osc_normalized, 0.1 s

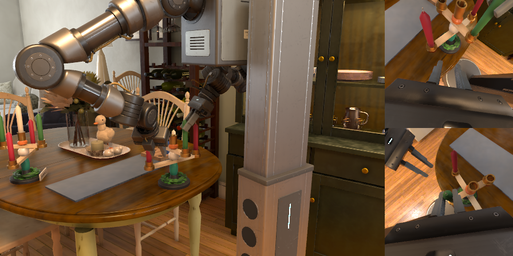R 234 96 247, 15 62 -77, 97 -23 0, 18. L 195 232 185, 43 -48 -76, -75 -66 0, 30. Base. Camera -740 749 525, 79 -56 -23, -58 -82 0

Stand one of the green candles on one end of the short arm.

[0.000, 0.003, 0.000, 0.003, 0.003, 0.011, 0.36, 0.000, 0.000, 0.000, 0.000, 0.000, 0.000, 0.45, 0.000, 0.000, 0.000]
